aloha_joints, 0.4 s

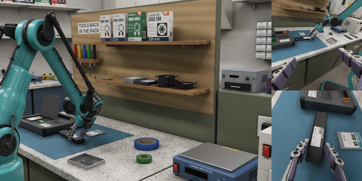R joints 29 31 144 40 74 108, 584 -304 35, 53 41 -74, 61 -79 0, 47. L joints 25 15 139 70 104 107, 442 110 200, 16 -93 -33, -89 -28 36, 116. Torso joints 93. Camera -830 -598 471, 99 1 -16, 1 -100 -1
[0.433, 0.258, 2.417, 1.226, 1.822, 1.870, 1.00, 0.506, 0.542, 2.515, 0.695, 1.297, 1.882, 0.41, 0.093]

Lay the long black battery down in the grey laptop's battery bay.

[0.433, 0.258, 2.418, 1.226, 1.822, 1.870, 1.00, 0.507, 0.480, 2.442, 0.702, 1.295, 1.880, 0.32, 0.093]
